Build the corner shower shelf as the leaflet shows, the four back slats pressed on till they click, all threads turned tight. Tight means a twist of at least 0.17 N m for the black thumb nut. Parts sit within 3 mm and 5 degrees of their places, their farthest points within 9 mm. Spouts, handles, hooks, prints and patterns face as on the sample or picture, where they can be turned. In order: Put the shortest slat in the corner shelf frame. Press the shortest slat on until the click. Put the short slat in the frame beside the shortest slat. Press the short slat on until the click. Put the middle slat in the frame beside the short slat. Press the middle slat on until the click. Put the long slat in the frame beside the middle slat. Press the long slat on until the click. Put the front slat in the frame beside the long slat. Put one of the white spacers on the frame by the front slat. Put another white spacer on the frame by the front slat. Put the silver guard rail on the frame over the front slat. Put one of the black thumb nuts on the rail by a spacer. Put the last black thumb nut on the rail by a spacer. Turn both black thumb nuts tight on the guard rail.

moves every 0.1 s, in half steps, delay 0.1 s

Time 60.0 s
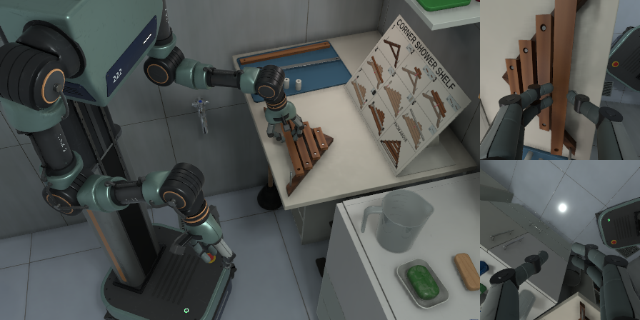C549 R479730382521597487425525561036t500473645i512526647m488526647e397703413 L527757501524597506404525484020t500519645i512482646m488482646e438703524

hold
L498502501498502501500
L498504501
L500504500497500502500
L499506498497500502500
L498506501
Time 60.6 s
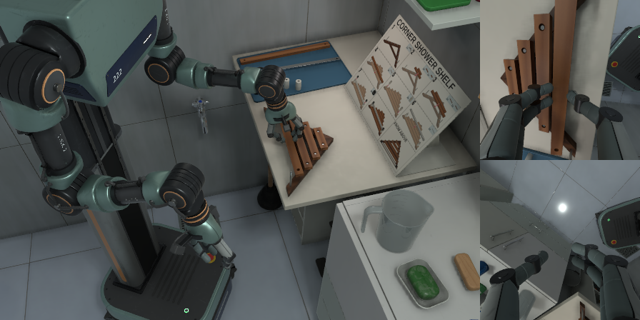C549 R479730382521597487425525561036t500473645i512526647m488526647e397703413 L527759501523597504404523484020t500519645i512482646m488482646e439703525

L498508501
L498508501
L498508501
hold
L500502500
